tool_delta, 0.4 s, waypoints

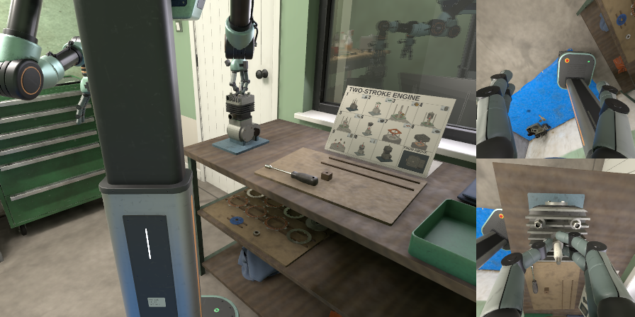R -1 287 1418, -1 100 1, 67 -1 74, 3, tips 0 -11 144, 12 8 145, -12 10 145. L -481 299 1070, 0 100 0, 100 0 -2, 126, tips 0 75 145, 12 -74 147, -12 -74 147. Base. Camera 540, -1 40 92, 100 2 0

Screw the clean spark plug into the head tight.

R501502500500500611497t500527483i500479489m500478489 L500501500500500500500 B500500500
